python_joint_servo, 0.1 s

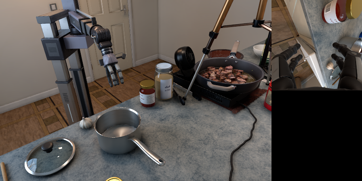R joints 55 68 110 0 -60 4, 500 -638 1006, 29 -41 -87, 44 -74 50, 89, tips 18 -53 146, 18 52 147, -18 52 147, -18 -52 147. Torso joints 889. Camera 778 -1498 1475, -18 85 -50, 98 16 -7
arm.servo_j([0.958, 0.068, 0.110, 0.005, -1.046, 0.065])
arm.gripper.move(0.089)
arm.move_thumb(0.018, -0.053, 0.146)
arm.move_index(0.018, 0.052, 0.147)
arm.move_middle(-0.018, 0.052, 0.147)
arm.move_ring(-0.018, -0.052, 0.147)
torso.move(0.889)

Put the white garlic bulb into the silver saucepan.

arm.servo_j([1.025, 0.082, 0.123, -0.004, -1.047, 0.310])
arm.move_thumb(0.018, -0.053, 0.147)
arm.move_ring(-0.018, -0.053, 0.147)
